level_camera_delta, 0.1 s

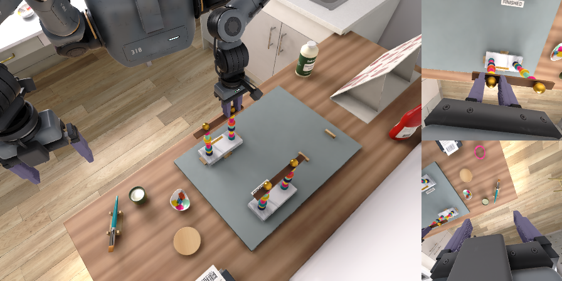R -318 462 251, 0 100 0, -91 0 -42, 94. L 27 689 557, 0 100 0, -82 0 -57, 31. Base. Camera 894, -5 84 54, 100 6 0

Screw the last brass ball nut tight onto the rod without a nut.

R500500500 L500500500500445500500
